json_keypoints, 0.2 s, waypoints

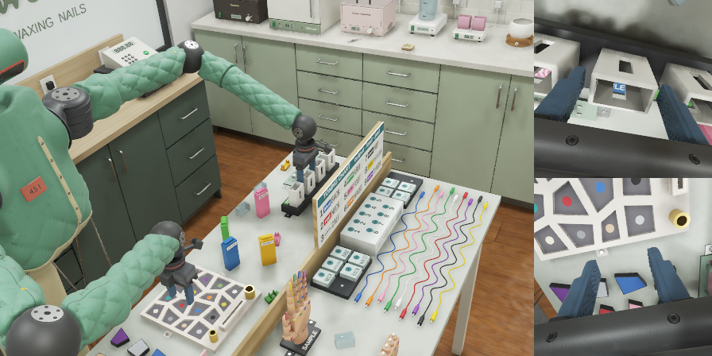R 513 -22 149, 0 0 -100, 98 -21 0, 50. L 672 679 88, 0 0 -100, -23 -97 0, 75. Base. Camera 1162 -902 1246, -31 76 -57, 94 32 -9
{"right": {"points": [512.7, -21.7, 269.3, 478.2, -14.7, 149.3, 547.0, -29.6, 149.3]}, "left": {"points": [671.5, 679.4, 207.9, 660.5, 632.7, 88.0, 682.5, 725.5, 87.8]}, "base": [0.0, 0.0, 0.000]}

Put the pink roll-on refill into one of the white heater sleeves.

{"right": {"points": [513.9, -21.0, 268.6, 479.2, -14.0, 148.7, 548.1, -28.9, 148.6]}, "left": {"points": [672.2, 679.5, 222.4, 661.0, 632.7, 102.6, 683.0, 725.6, 102.3]}, "base": [0.0, -0.2, 0.000]}
